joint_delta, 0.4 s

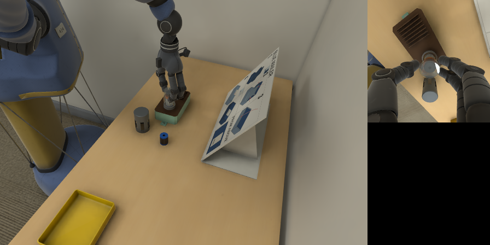R joints -26 136 26 128 -57 25 -141, 584 -360 116, 0 0 -100, 46 -89 0, 41, tips 0 -32 177, 15 31 178, -15 31 179. Torso joints 498. Base. Camera 524 -1115 686, 12 71 -69, 99 -12 5

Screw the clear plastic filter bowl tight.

R491489517499483497734481t500517494i500487496m500485495 B500500500
